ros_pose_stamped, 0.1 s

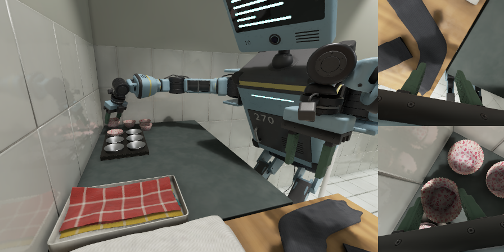R 611 -650 75, 18 -39 -90, -91 -42 0, 62. L 421 237 163, 0 0 -100, -10 -100 0, 55. Base. Camera 835 367 357, -57 -77 -30, -81 59 3
right_pose: {position: {x: 0.6114, y: -0.6496, z: 0.0746}, orientation: {x: 0.822, y: -0.526, z: 0.186, w: 0.117}}
right_gripper: {position: 0.0617}
left_pose: {position: {x: 0.4207, y: 0.2368, z: 0.1626}, orientation: {x: -0.999, y: 0.049, z: -0.002, w: 0.001}}
left_gripper: {position: 0.0547}
base: {forward: 0.0000, left: 0.0000, turn_left: 0.000}

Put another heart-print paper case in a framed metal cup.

right_pose: {position: {x: 0.6167, y: -0.6196, z: 0.0896}, orientation: {x: 0.822, y: -0.526, z: 0.185, w: 0.118}}
right_gripper: {position: 0.0607}
left_pose: {position: {x: 0.4208, y: 0.2369, z: 0.1625}, orientation: {x: -0.999, y: 0.049, z: -0.002, w: 0.001}}
